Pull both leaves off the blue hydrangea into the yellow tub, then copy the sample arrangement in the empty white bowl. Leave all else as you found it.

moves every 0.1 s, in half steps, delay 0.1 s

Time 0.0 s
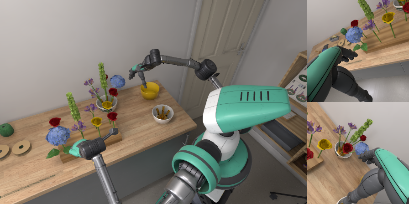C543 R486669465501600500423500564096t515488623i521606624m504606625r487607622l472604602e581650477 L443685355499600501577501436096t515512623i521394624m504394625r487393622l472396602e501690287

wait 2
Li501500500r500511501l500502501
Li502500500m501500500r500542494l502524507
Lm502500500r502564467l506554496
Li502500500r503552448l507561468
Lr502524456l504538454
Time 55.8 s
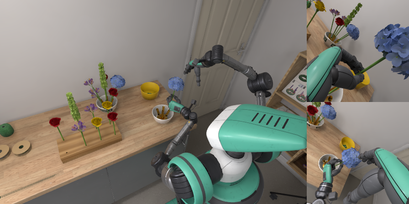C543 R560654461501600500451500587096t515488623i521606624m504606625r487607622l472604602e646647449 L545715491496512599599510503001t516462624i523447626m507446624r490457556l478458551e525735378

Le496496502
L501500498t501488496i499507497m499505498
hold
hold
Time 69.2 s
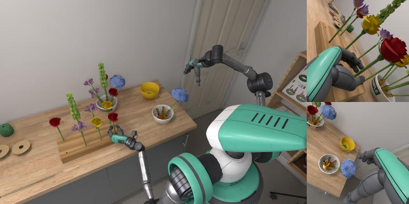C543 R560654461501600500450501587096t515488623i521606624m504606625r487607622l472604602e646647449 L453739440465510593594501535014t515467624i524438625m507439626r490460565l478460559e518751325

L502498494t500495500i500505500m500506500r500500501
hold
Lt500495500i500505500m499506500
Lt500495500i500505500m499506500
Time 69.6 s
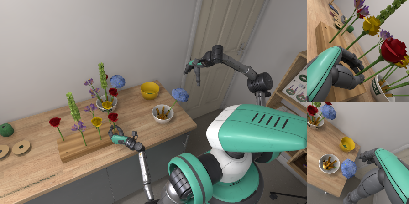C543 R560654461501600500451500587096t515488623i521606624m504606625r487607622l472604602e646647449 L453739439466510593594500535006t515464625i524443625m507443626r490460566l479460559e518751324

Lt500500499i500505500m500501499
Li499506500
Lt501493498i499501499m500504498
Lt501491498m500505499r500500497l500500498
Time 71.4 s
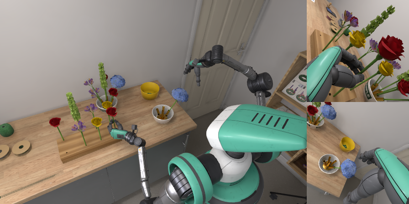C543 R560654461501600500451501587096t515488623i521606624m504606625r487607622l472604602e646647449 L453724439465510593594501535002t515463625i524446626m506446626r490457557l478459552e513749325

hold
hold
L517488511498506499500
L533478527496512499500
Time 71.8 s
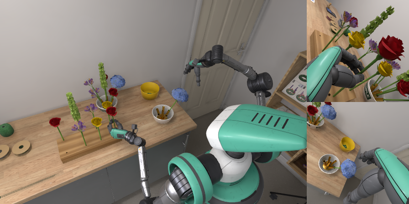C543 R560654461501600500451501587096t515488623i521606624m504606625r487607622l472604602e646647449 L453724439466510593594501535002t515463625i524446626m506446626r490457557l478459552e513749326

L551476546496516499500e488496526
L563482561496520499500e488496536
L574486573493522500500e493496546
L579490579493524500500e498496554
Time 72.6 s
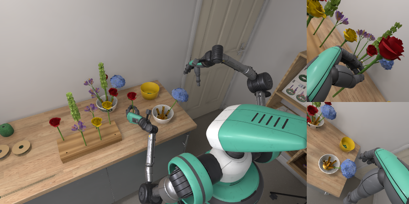C543 R560654461501600500451500587096t515488623i521606624m504606625r487607622l472604602e646647449 L482718466493518598600503507002t515463625i524446626m506446626r490458557l478459552e511747343

L583492582490522501500e511482567
L583490582488522499500e508478570
L584490583488522499500e488462572
L584488583488522499500e470446574
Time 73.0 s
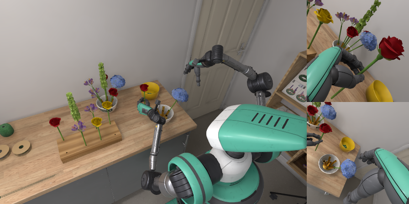C543 R560654461501600500451500587096t515488623i521606624m504606625r487607622l472604602e646647449 L499717484507526596600503492002t515463625i524446626m507447625r490458557l478459551e513743357

L583488582487520501500e469434575
L582492579484520502500e494438578
L580492578483520501500e519446575
L583494574481520499500e536450572
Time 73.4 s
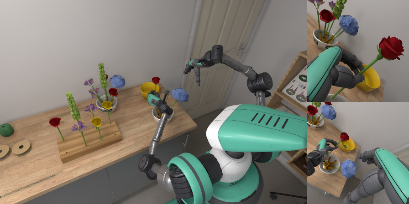C543 R560654461501600500451500587096t515488623i521606624m504606625r487607622l472604602e646647449 L516716501520535591597503478002t515463625i524446626m507447625r490458557l478459551e509732373

L573500563481518499500e538454562
L559504552483516501500e534460549
L543512533487512501500e523474530
L527518518491510499500
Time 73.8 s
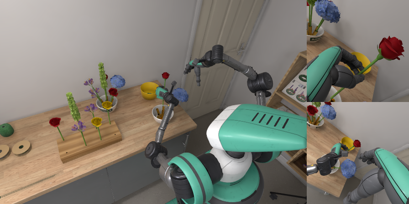C543 R560654461501600500451500587096t515488623i521606624m504606625r487607622l472604602e646647449 L531717513530546583594500466002t515463625i524446626m507447625r490458557l478459551e516722386

L510512507
L502504501497502501500
hold
L501498498500500500500
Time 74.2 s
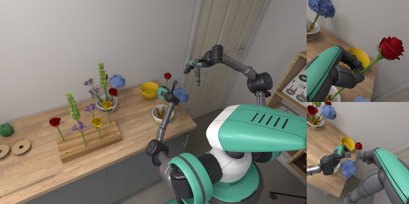C543 R560654461501600500450501587096t515488623i521606624m504606625r487607622l472604602e646647449 L533719515533549581593499463002t515463625i524446626m507447625r490458557l478459551e518720388

L500500500
L496502502503500499500
L493506503504500501500
L494510501507500500500
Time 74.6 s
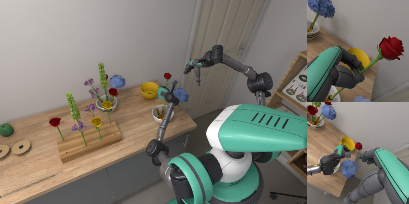C543 R560654461501600500450500587096t515488623i521606624m504606625r487607622l472604602e646647449 L533719515533548581593499463002t515463625i524446626m507447625r490458557l478459551e518720388

L496512499
hold
L498502499
hold
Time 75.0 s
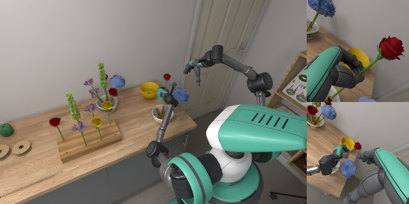C543 R560654461501600500451501587096t515488623i521606624m504606625r487607622l472604602e646647449 L532721515533546583593500463002t515463625i524446626m507447625r490458557l478459551e518722387

hold
L498504499503500502500
L498508496
L498520492504500501500
L499528490
L498522492
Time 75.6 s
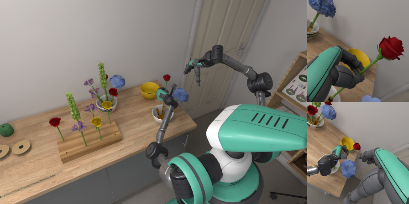C543 R560654461501600500450501587096t515488623i521606624m504606625r487607622l472604602e646647449 L531723514533544583593501463002t515463625i524446626m507447625r490458557l478459551e518724385

L499506497t499491497m499505498
hold
hold
L501514496
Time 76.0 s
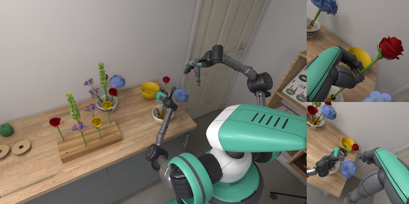C543 R560654461501600500451501587096t515488623i521606624m504606625r487607622l472604602e646647449 L531726513533544584593501463002t515463625i524446626m506447625r490458557l478459551e517726384

L498530489
L497540483
L497540483
L497538486e494514484
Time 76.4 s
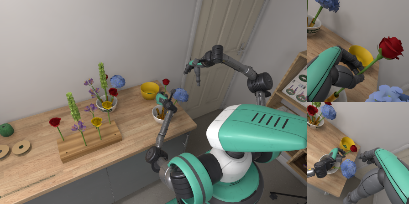C543 R560654461501600500450501587096t515488623i521606624m504606625r487607622l472604602e646647449 L531731512533544584593501463002t515463625i524446626m506447625r490458557l478459551e517728382

L499532487t499493498i499502499m500503498
L500518493t500498500i500501500m500501500
Lt500501500i500499500m500499500
L500500500t500501500i500499500m500499500
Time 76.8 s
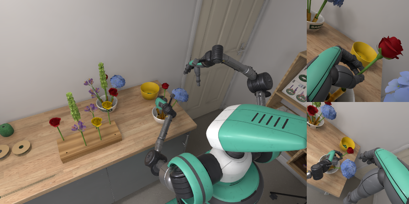C543 R560654461501600500450501587096t515488623i521606624m504606625r487607622l472604602e646647449 L531738509533544584593501463003t515464625i524445626m506447625r490458557l478459551e517731379

Lt500502500i500498500m500498500
Lt500502500i500497500m500497500
Lt500505500i500494500m500493500r500501501l500501501
Lt500503499i500495500r500501504l501501504
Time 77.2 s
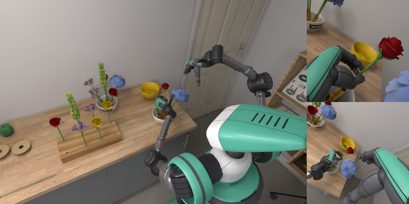C543 R560654461501600500450501587096t515488623i521606624m504606625r487607622l472604602e646647449 L531738509533544584593501463007t515466625i524443626m506445625r490458557l478459551e517731379

Lt500501499i500497500l500501503
Lr500501507l501501505
L498498496t500501500i500498500m500498500l501501504
L492488480t500504500i500496500m500496500r500501505l501501504
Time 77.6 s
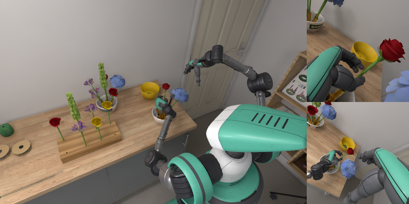C543 R560654461501600500451501587096t515488623i521606624m504606625r487607622l472604602e646647449 L531738509533544584593501463015t515468624i524438626m506439625r490459561l478460555e517731379

L482480462
L471476450503498499500t500502500
L461476443504496498500l500500501e461516455
L445482439508496496500e452516442
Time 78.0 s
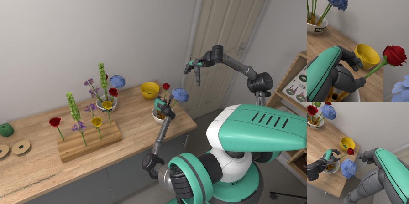C543 R560654461501600500450501587096t515488623i521606624m504606625r487607622l472604602e646647449 L528734502533543584593501463022t515472624i524435626m506435625r490460566l479461559e513733373

L428490435512498493500e448514427
L414496431514498493500e447514414
L408498429514498493500e450508409
L409500427516496494500e457506409
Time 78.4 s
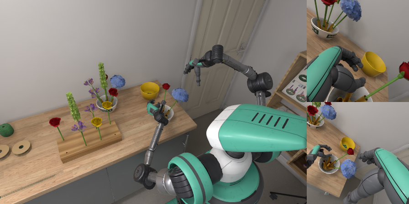C543 R560654461501600500450500587096t515488623i521606624m504606625r487607622l472604602e646647449 L514732489532536588594500465022t515472624i524435626m506435625r490460566l479461560e502736358

L411500428516494494500e469504410
L412504427517490497500e479506412
L411502424517486497500e492506415
L412504422516482498500e503510420
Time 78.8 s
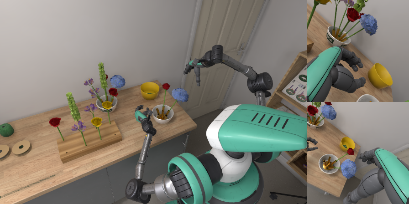C543 R560654461501600500450501587096t515488623i521606624m504606625r487607622l472604602e646647449 L495732474530525592595500469022t515472624i524434626m506435625r490460566l479461560e495737340

L415504422514478500500e514512425
L418506421514476500500e524516432
L418506421514474500500e534518438
L419508420512470501500e555530450
